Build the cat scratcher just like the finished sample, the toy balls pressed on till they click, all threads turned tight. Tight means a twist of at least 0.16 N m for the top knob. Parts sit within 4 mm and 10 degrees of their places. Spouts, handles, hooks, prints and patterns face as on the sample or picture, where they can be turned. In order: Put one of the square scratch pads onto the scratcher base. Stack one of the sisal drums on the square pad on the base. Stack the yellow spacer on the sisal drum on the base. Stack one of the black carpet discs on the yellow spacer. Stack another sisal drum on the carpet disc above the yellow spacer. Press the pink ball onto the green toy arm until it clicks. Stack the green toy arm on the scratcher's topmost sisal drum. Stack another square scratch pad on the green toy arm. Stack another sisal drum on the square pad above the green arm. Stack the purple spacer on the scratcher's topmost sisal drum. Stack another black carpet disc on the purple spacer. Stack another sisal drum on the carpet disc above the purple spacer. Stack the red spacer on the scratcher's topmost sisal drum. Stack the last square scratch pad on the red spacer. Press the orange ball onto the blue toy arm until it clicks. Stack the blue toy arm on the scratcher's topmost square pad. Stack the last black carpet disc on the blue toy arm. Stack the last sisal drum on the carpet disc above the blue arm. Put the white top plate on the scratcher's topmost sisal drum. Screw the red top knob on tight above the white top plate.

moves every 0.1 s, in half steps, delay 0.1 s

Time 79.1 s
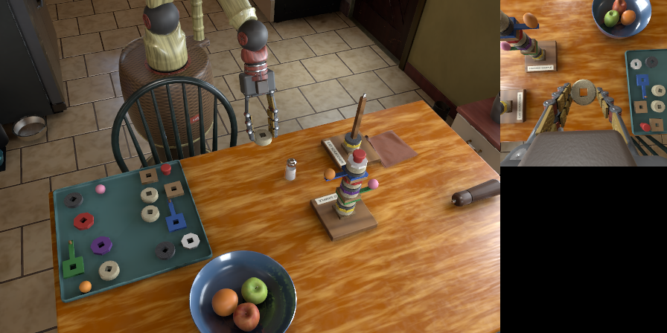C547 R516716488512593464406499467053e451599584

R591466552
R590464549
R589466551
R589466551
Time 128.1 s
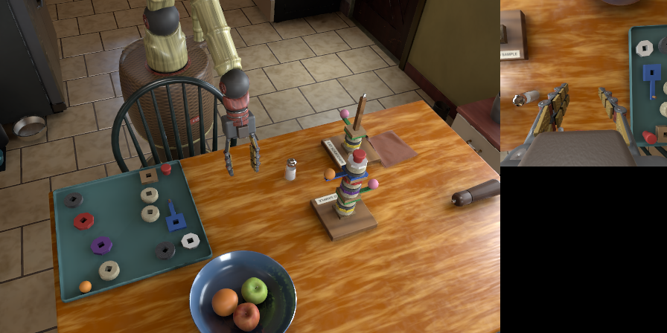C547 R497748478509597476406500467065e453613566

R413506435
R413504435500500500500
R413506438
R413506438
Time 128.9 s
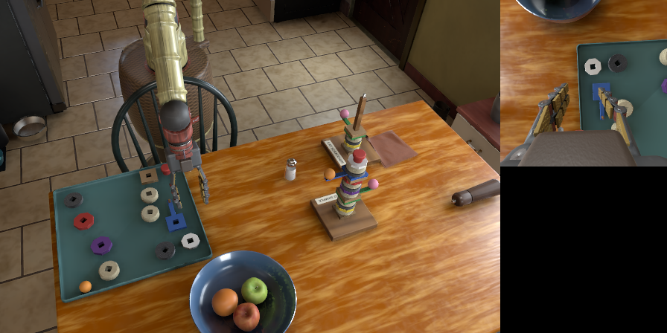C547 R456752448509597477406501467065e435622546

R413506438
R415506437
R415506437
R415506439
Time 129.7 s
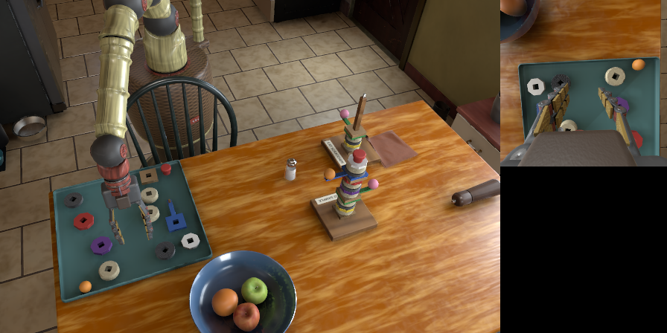C547 R421757421509597477406500467065e419637530

R423524445
R435528452
R454522467
R474512482
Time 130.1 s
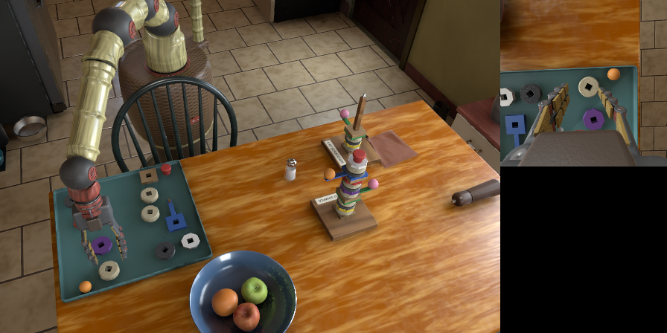C547 R404764408508597478406500466065e409654520

R488500495
hold
hold
hold
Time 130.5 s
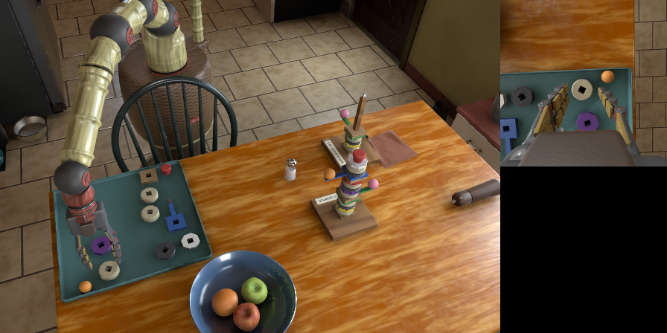C547 R402764407508597477406500467065e409655520

hold
hold
R502496504
R504496504
hold
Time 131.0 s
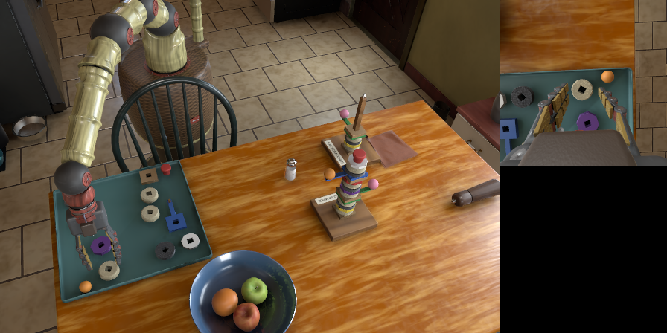C547 R403764407508597477406500467065e409655520

hold
hold
R502504504500498500500
R502516504
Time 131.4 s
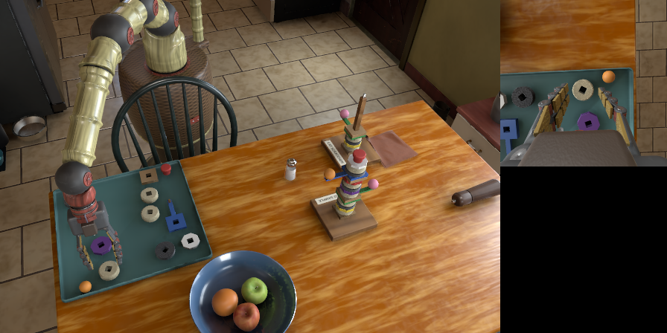C547 R403764407508597477406500466065e409655520

R503530503500498500500
R503534503500498500460
R502530504500500500460
R500520503499500499460
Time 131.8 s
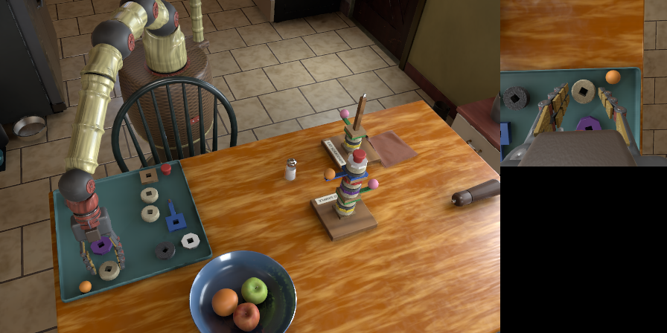C547 R403772407508597478406500465065e409660518

R500508503
R500498503500500500500
R500494503500500500460
R500496503500500500490
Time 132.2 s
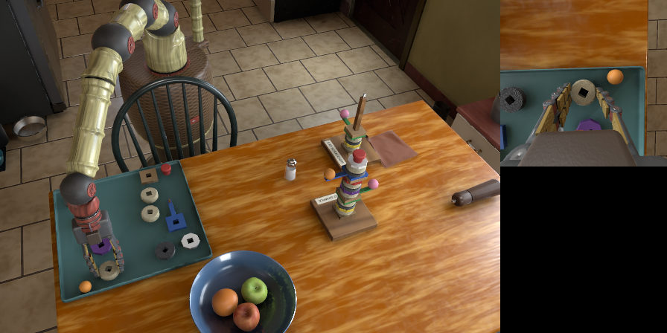C547 R403774407509597477406500465054e409661518

R499496504500500500490
R500496503500500500490
hold
hold
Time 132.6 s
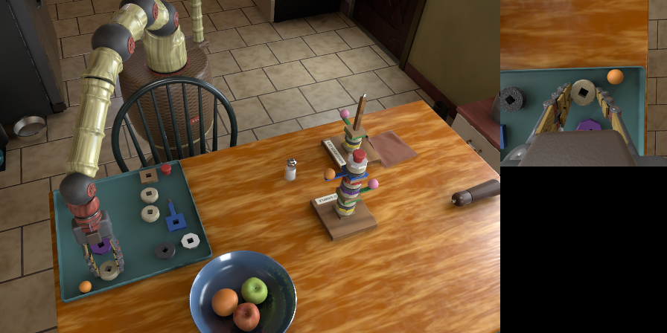C547 R403774407509597478406500465054e409661517

R500482503
R502466504
R502438504
R508418510
R524404519500498500500
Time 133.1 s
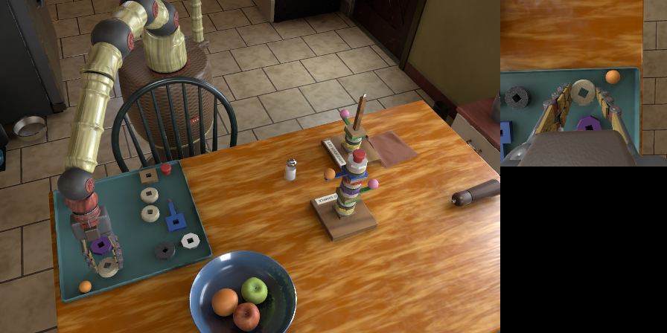C547 R404765407509597477406500465053e409653520

R541406529500496500500
R562422542501496501500
R578440551503494500500
R587456556501492499500
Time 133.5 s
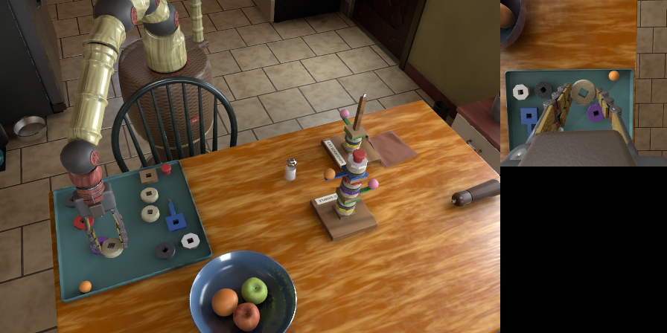C547 R412749413509597477407500463053e414641526

R589464559500492500500
R589468559500492500500
R589468559501492499500
R588468561501492499500
